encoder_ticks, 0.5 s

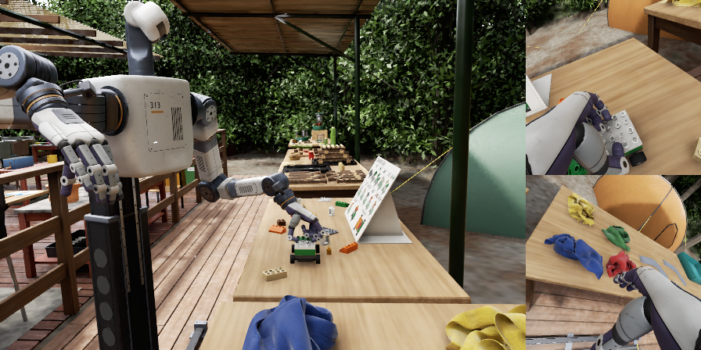R joints 83 115 -73 131 -92 61 -160, 355 -453 356, 0 0 -100, 100 0 0, 96, tips 15 -12 123, 21 106 124, 4 106 125, -13 107 122, -28 104 102. L joints -17 27 -3 121 19 -61 45, 428 253 56, 10 -35 -93, -94 -35 4, 24, tips 18 -19 106, 17 -72 105, 6 -44 74, -10 -40 66, -21 -39 59. Torso joints 731. Base. Camera 905 -874 468, -48 87 -15, 88 48 -4
2988,3357,1223,3542,997,2740,226,96,15,-12,123,21,106,124,4,106,125,-13,107,122,-28,104,102,1858,2358,2017,3424,2262,1358,2563,24,18,-19,106,17,-72,105,6,-44,74,-10,-40,66,-21,-39,59,731,0,0,2048

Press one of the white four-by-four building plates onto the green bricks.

2989,3354,1227,3541,999,2744,227,96,15,-12,123,21,106,124,4,106,125,-13,107,122,-28,104,102,1865,2361,2021,3442,2270,1314,2571,31,16,-18,107,13,-83,112,6,-44,74,-10,-40,65,-21,-39,60,730,0,0,2048
